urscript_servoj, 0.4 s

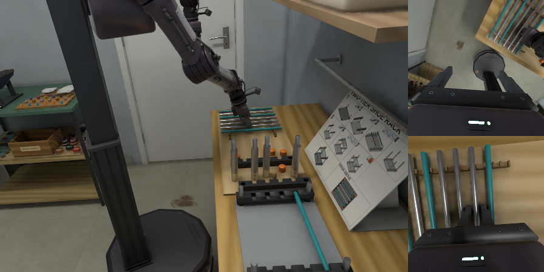R joints 26 5 -61 53 -10 -58 90, 498 -36 27, 32 -13 -94, -39 -92 0, 23. L joints 105 61 -118 125 -74 -2 152, 372 245 333, 0 0 -100, 0 -100 0, 110. Torso joints 945. Base. Camera -86 -1015 634, 30 81 -49, 92 -39 -8
servoj([0.4513, 0.0928, -1.0701, 0.9280, -0.1681, -1.0164, 1.5737]) # right
rq_move(201) # right
servoj([1.8381, 1.0656, -2.0621, 2.1884, -1.2870, -0.0419, 2.6567]) # left
rq_move(0) # left
set_torso([0.945])
set_base([0.000, 0.000, 0.0000])

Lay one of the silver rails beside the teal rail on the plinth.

servoj([0.4516, 0.0913, -1.0698, 0.9259, -0.1686, -1.0181, 1.5732]) # right
rq_move(238) # right
servoj([1.8380, 1.0656, -2.0622, 2.1873, -1.2867, -0.0417, 2.6557]) # left
set_base([0.000, 0.000, 0.0002])
